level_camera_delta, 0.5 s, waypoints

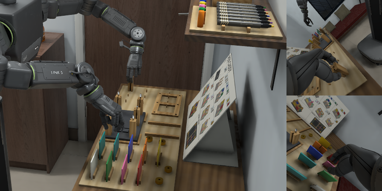R -75 707 1202, 0 100 0, 99 0 -14, 18, tips 13 24 105, 20 55 106, 5 55 105, -8 34 56, -18 32 50. L -24 801 1793, 0 100 0, 14 0 99, 23, tips 12 -21 104, 20 -57 105, 6 -56 105, -8 -34 55, -18 -33 50. Base. Camera 868, 2 44 90, 100 -4 0

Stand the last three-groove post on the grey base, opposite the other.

R499500500500500500501t500500500i500500500m500500500r500500500l500500500 L499501500500500500479t502481495i499510498m499511496r500500498l501500498 B500500500
